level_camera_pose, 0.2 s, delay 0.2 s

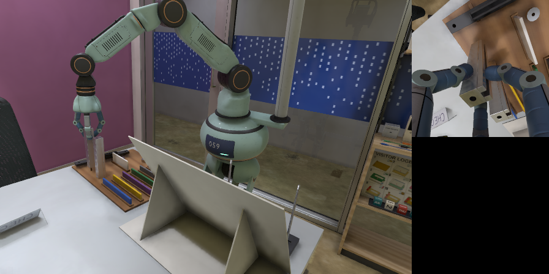R -406 334 863, 0 100 1, 98 0 -20, 19, tips 0 -19 146, 13 7 144, -16 10 146. Base. Camera 491, 2 34 94, 100 -7 0
R399584466500600501598500480019t500500500i500500500m500500500 B500500500

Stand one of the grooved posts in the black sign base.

R399569466500600500595500470003t500516492i488492493m515485489
